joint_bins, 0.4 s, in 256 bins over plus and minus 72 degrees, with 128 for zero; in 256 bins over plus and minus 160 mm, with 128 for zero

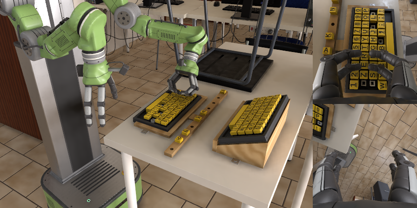R joints 1 -1 28 91 108 163 162, 478 -197 210, 1 2 -100, 57 -82 -1, 126, tips 18 -74 147, 18 74 147, -18 74 147, -18 -74 147. L joints 25 -7 30 59 71 -113 19, 444 216 57, 9 -57 -82, -99 -16 0, 15, tips 18 16 130, 18 -14 129, -18 -16 129, -18 15 129. Torso joints 805. Base. Camera 1092 -634 653, -58 63 -51, 75 66 -4

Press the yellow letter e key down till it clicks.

128 128 128 128 128 128 128 255 128 128 128 128 128 128 128 128 128 128 128 128 127 129 127 127 128 128 127 16 128 123 127 128 132 128 128 132 128 128 124 128 128 128 128 128
